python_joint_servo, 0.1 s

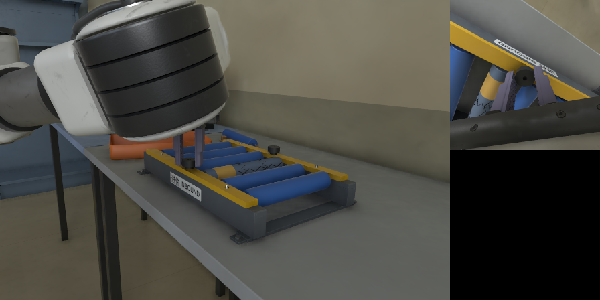R joints 66 97 -72 135 108 -98 20, 563 11 876, 0 -1 -100, -78 63 -1, 27. Torso joints 505. Base. Camera 342 -560 1043, 45 86 -24, 89 -46 2
arm.servo_j([1.159, 1.701, -1.254, 2.352, 1.882, -1.705, 0.345])
arm.gripper.move(0.027)
torso.move(0.505)
base.move(0.000, 0.000, 0.000)

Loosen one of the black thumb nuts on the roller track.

arm.servo_j([1.151, 1.695, -1.257, 2.348, 1.882, -1.715, -0.140])
arm.gripper.move(0.022)
